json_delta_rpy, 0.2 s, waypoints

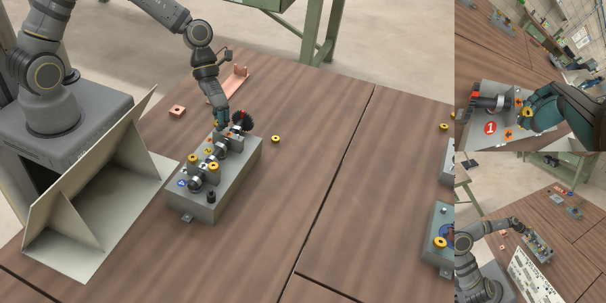R 466 162 988, -1 -1 -100, 77 -64 0, 18, tips 13 23 104, 18 54 105, 4 54 105. Base. Camera 836 -501 1635, -33 63 -70, 88 47 0

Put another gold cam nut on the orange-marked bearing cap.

{"arm": {"position": {"x": -0.6, "y": -0.1, "z": -7.4}, "rotation": {"roll": 0.3, "pitch": -0.4, "yaw": 0.0}, "grip": 0.04, "thumb": {"thumb_x": 0.7, "thumb_y": 10.3, "thumb_z": -2.4}, "index": {"index_x": -0.4, "index_y": -5.3, "index_z": -1.6}, "middle": {"middle_x": 0.3, "middle_y": -4.5, "middle_z": -1.6}}, "base": {"forward": 0.1, "left": -0.2, "turn_left": 0.0}}
